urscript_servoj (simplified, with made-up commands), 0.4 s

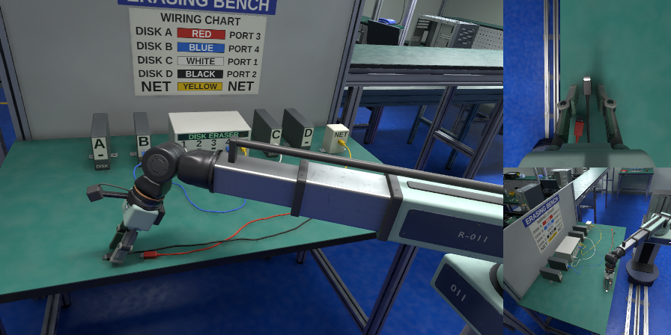R joints 30 90 134 131 15 -67 -36, 778 -363 821, 45 2 -89, 4 -100 0, 30. Torso joints 535. Base. Camera 737 226 1364, -33 -80 -50, -94 32 10
servoj([0.5313, 1.5691, 0.134, 0.131, 0.2677, -1.1762, -0.6267])
rq_move(175)
set_torso([0.535])
set_base([0.000, 0.000, 0.0000])

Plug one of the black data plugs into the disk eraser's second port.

servoj([0.5314, 1.5682, 0.134, 0.131, 0.2673, -1.1756, -0.6266])
rq_move(255)
set_base([0.000, 0.000, -0.0005])
